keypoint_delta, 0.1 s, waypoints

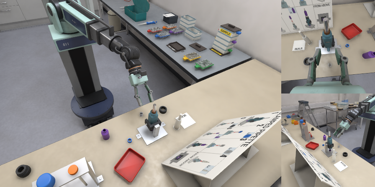R 37 533 462, 33 65 -68, -90 1 -43, 44. Base. Camera 681, 2 72 69, 100 -3 0

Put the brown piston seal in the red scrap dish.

R517454467501501502502500499 B500500500
